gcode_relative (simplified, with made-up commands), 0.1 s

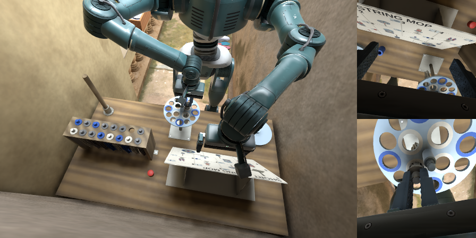R 362 -57 242, -1 0 -100, -1 -100 0, 12. L 608 58 373, 0 1 -100, 1 -100 -1, 110. Base. Camera 778 -46 841, -48 -6 -87, -15 99 2

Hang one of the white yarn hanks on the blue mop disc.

T1 G91 G1 X-0.1 Y-0.2 Z-5.6 A0.0 B0.0 C0.0 S0.3
